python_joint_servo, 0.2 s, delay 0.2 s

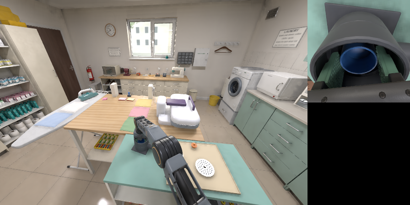R joints -33 60 52 1 69 -150, 575 334 66, -1 1 -100, 4 -100 -1, 56. Torso joints 531. Base. Camera 30 176 706, 87 10 -48, 11 -99 0
arm.servo_j([-0.571, 1.040, 0.902, 0.013, 1.205, -2.618])
arm.gripper.move(0.056)
torso.move(0.531)
base.move(0.000, 0.000, 0.000)

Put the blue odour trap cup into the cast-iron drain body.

arm.servo_j([-0.571, 1.064, 0.898, -0.001, 1.186, -2.611])
arm.gripper.move(0.045)
